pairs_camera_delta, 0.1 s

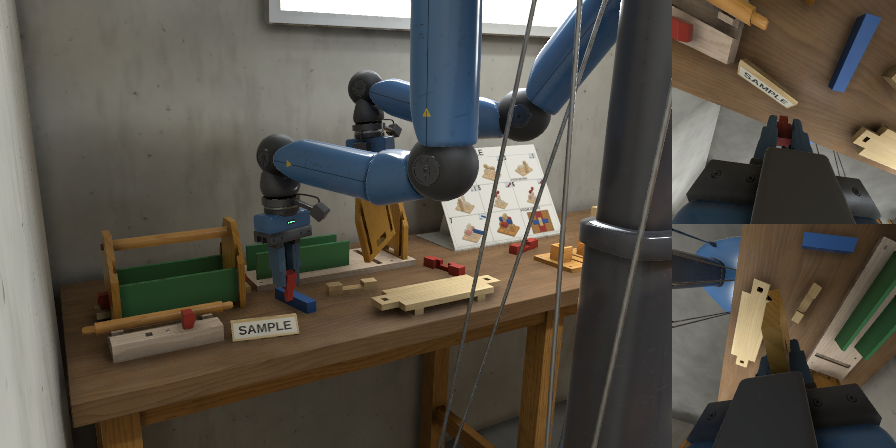R 81 -62 1201, 8 98 17, -84 -2 54, 18. L -92 97 1028, 4 97 23, 73 -19 66, 21. Base. Camera 457, 0 -97 -24

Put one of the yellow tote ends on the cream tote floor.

R: position x=-10 y=+9 z=-29 rotation rx=-5.0 ry=-15.8 rz=-2.6 grip=-18 | L: position x=+10 y=-1 z=+5 rotation rx=+0.6 ry=-5.2 rz=-1.7 grip=-21
